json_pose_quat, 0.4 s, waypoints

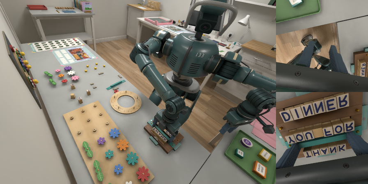R 471 88 34, 0 0 -100, 26 97 0, 99. L 331 331 128, 1 1 -100, 76 -65 0, 34. Base. Camera 864 122 598, -66 -35 -66, -57 82 13
{"right": {"position": [0.471, 0.088, 0.034], "rotation": [0.002, -0.131, -0.991, 0.000], "gripper": 0.099}, "left": {"position": [0.331, 0.331, 0.128], "rotation": [0.003, -0.908, -0.420, -0.006], "gripper": 0.034}, "base": [0.000, 0.000, 0.000]}

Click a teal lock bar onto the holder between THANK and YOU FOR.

{"right": {"position": [0.471, 0.090, 0.035], "rotation": [0.003, -0.130, -0.992, 0.001], "gripper": 0.090}, "left": {"position": [0.332, 0.331, 0.128]}}
